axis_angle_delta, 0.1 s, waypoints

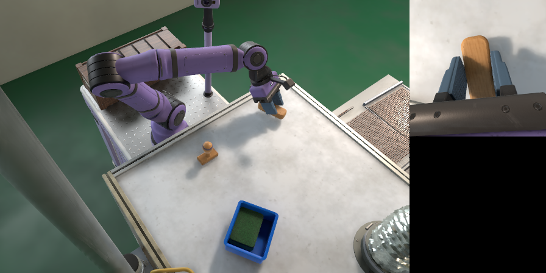R 603 132 48, 51 18 -84, 35 -94 1, 35. Camera 1044 -454 856, -48 34 -81, 58 81 -1

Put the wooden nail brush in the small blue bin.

position: 8.0 -9.4 5.0; rotation: -0.01 -0.01 -1.00 20.4; gripper: 2.5
